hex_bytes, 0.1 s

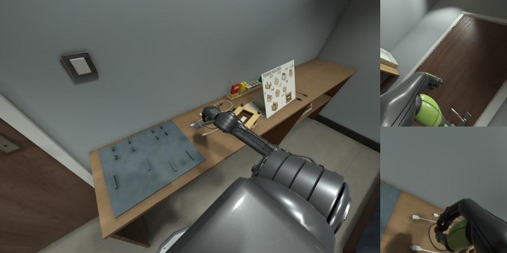R 85 487 524, -5 93 37, -22 -37 90, 9, tips 15 34 124, 25 59 126, 6 56 125, -10 43 56, -22 42 51. L -486 245 -182, -24 0 97, 92 33 23, 96, tips 15 12 123, 21 -106 124, 4 -106 125, -13 -107 122, -28 -104 102. Base. Head -40 45. Camera 633, 0 71 70, 100 0 0

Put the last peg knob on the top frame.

6D77D77F580A7C1832FFF800800800800800800800800800800800800800800800800800800800800800000800800800800800800800800800800800800800800800800800800800800
